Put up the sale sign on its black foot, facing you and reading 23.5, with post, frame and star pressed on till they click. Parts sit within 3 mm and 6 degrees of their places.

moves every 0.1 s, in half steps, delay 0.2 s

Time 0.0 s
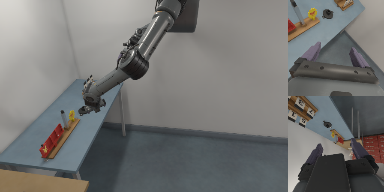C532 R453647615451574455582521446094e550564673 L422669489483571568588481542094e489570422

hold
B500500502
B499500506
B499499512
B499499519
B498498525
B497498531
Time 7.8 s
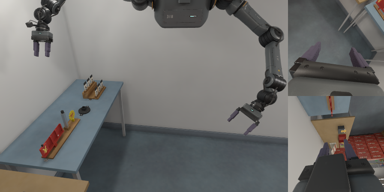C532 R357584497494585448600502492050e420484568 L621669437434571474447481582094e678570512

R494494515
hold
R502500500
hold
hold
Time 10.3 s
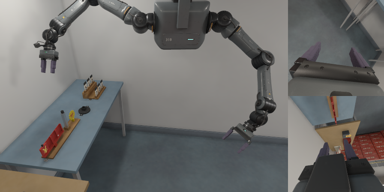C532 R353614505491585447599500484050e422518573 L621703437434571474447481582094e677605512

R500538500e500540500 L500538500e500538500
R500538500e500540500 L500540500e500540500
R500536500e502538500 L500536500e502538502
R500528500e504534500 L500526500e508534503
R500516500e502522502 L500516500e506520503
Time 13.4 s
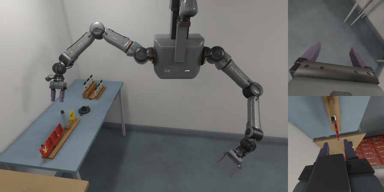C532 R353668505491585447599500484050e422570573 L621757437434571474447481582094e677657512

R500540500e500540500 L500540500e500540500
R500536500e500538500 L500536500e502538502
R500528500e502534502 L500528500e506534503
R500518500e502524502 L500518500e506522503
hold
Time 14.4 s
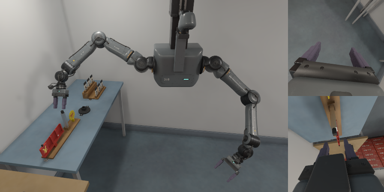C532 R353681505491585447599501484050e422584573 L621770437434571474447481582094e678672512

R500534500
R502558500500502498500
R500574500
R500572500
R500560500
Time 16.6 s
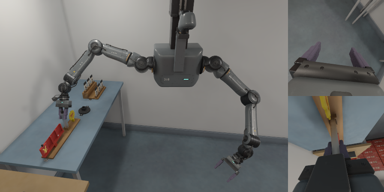C532 R353704505492585448599500484024e416597569 L621770437434571474447481582094e678672512

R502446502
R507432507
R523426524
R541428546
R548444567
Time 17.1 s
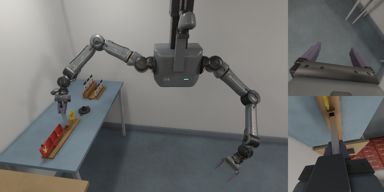C532 R355690507491585448599500483024e419589572 L621770437434571474447481582094e678672512

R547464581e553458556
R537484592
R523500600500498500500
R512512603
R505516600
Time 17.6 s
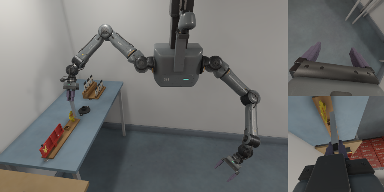C532 R366679528491585448599500483010e433575585 L621770437434571474447481582094e678672512

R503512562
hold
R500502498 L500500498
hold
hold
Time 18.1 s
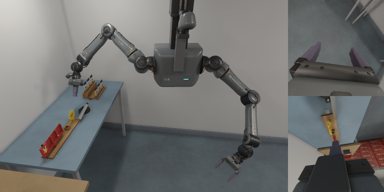C532 R367682545492585448599500484000e437575592 L621770437434571474447481582094e678672512

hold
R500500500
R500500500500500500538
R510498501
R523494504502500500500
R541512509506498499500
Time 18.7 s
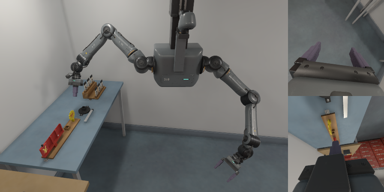C532 R367682545492585448599500484000e437575592 L621771437434571474447481582094e678672512

R562536513508498499500
R560562511510498499500
R541582509512496499500
R525592505512496499500
R513594505510498499500
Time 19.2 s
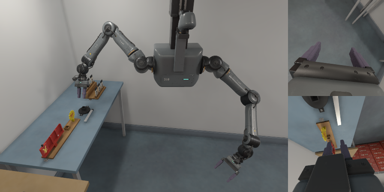C532 R379689547492588453599501485036e440572591 L621771437434571474447481582094e678672512

R507590505506498499500
R502584504504500500500
R500562502e471546495
R500538500e486528502
R500518502
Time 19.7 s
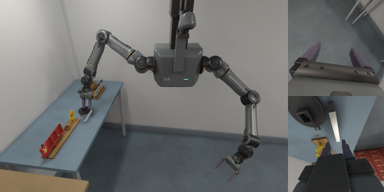C532 R383714549495591459599500488038e427585587 L621770437434571474447481582094e678672512

R500508500
hold
hold
R502512500
R506524499
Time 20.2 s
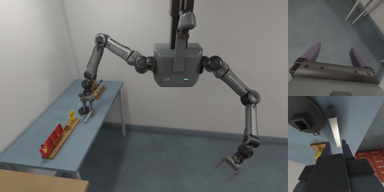C532 R383720548494591460599501487038e425590587 L621771437434571474447481582094e678672512

R506534497500498498500
R504538498
R502532498
R500522502
R500514502
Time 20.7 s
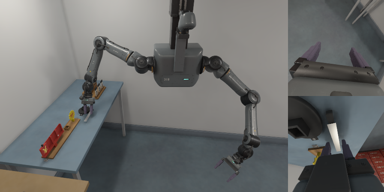C532 R384727548496591460599500488038e422595585 L621771437434571474447481582094e678672512

R500510500
R500506498
hold
hold
R500500502500500500462
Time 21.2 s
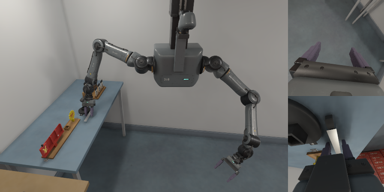C532 R384731548495591460599500488038e420598584 L621771437434571474447481582094e678672512

hold
hold
hold
hold
hold
hold
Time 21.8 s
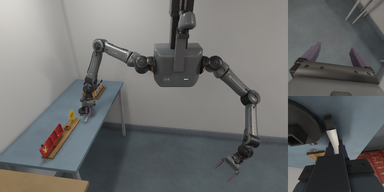C532 R384731548495591460599500488019e420598584 L621771437434571474447481582094e678672512

hold
R500482500
R500464500
R498452498507496507500
R498444496514492517500e524442497
R501444490521488522500e527438491
R502448486523486524500
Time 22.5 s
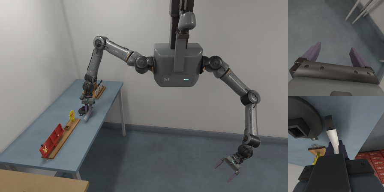C532 R384724548494592462599503489019e423592585 L621771437434571474447481582094e678672512

R502452482523486524500
R502454482525486523500
R502456482525484521500
R500458484525484521500
R496458486525484521500
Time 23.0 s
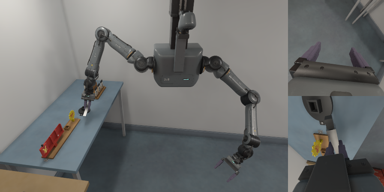C532 R384710544476595480597526505019e429576579 L621771437434571474447481582094e678672512

R495456489527484521500
R491456495526482519500
R488456499526482519500
R486458504526482517500
R483458510526482517500
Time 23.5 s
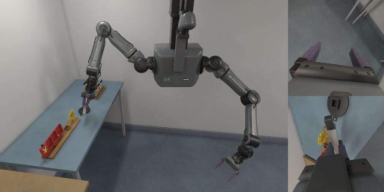C532 R383697541459591498587540529019e434566569 L621770437434571474447481582094e678672512

R482460516526482517500
R480464520526480517500e510484481
R479468525526480517500e508488483
R477472531526482515500
R476476535528482515500
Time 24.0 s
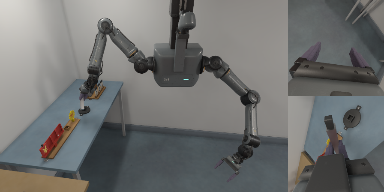C532 R379686544443582510572543554019e438560561 L621770437434571474447481582094e678672512

R476482537528480515500
R480488540528480515500
R483494542528480515500
R483502542526480515500
R485510542526480513500
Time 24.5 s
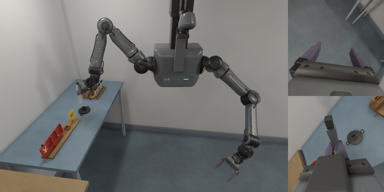C532 R372680554429568518553535577019e438559556 L621770437434571474447481582094e678672512

R491520541528480513500
R492526537528480513500
R493536531528478513500
R495544525528478513500e448568468
R498552516526480513500e445582456
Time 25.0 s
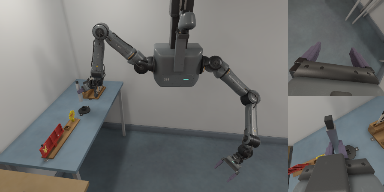C532 R369684565417553519533518593019e430567552 L621771437434571474447481582094e678672512

R499556508521484512500e449588461
R500548504513490507500e466566488
R500534502e481538508
R498518500
hold
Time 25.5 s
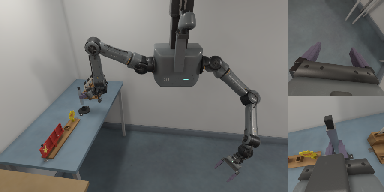C532 R368698569410540514515500599019e417587544 L621770437434571474447481582094e678672512

R500502498
hold
hold
hold
R504506502
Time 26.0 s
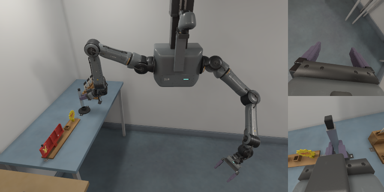C532 R368700569410540514515500599019e416590545 L621771437434571474447481582094e678672512

R508512501498500498500
R506518499
R502520500
R500524500
R500526500
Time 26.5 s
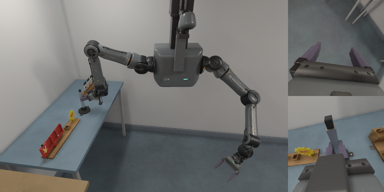C532 R369704569410541514515501599019e415592545 L621770437434571474447481582094e678672512

R500526500
R500522500
R502516500
R500510500
hold
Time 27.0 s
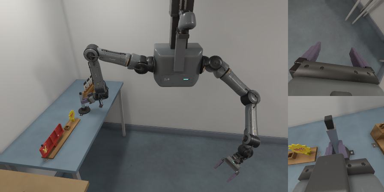C532 R368710570410541514515501599019e413599548 L621770437434571474447481582094e678672512

hold
R502512500
R502514500
R500516500
hold
R500516500
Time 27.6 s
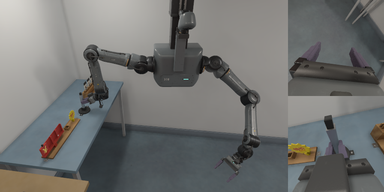C532 R369710569410540514515500599019e413600548 L621771437434571474447481582094e678672512

hold
hold
R502508500
R502500500
R500498500
R500494500
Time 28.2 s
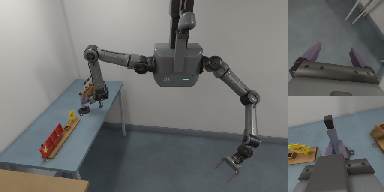C532 R368710569409540514515500599019e412600549 L621771437434571474447481582094e678672512

hold
hold
R500496500
R500500500500502500513
hold
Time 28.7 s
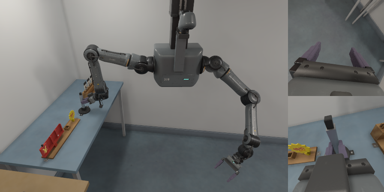C532 R368710569410541514515500599019e413599548 L621770437434571474447481582094e678672512

hold
hold
hold
hold
hold
